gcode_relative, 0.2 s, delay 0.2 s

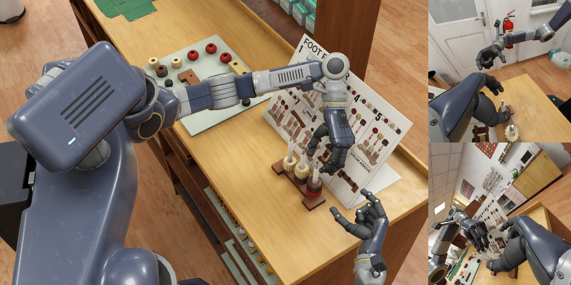R 533 29 1022, -36 93 0, 93 36 0, 50, tips 15 3 124, 15 91 125, 6 44 75, -10 40 66, -21 39 60. L 498 166 1017, -47 -17 -87, -33 94 0, 45, tips 15 -16 124, 24 -76 125, 6 -76 125, -10 -42 59, -22 -41 53. Base. Camera 231 -490 1972, 1 63 -78, 99 -14 -10

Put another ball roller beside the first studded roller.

T1 G91 G1 X-0.4 Y0.9 Z0.2
T2 G91 G1 X-13.5 Y51.6 Z-3.4 A-0.1 B0.2 C12.1 S53.7
T2 M100 (middle) 1.0 0.6 0.0
T2 M100 (ring) 0.0 -0.3 1.0
T2 M100 (little) -0.5 -0.4 0.9
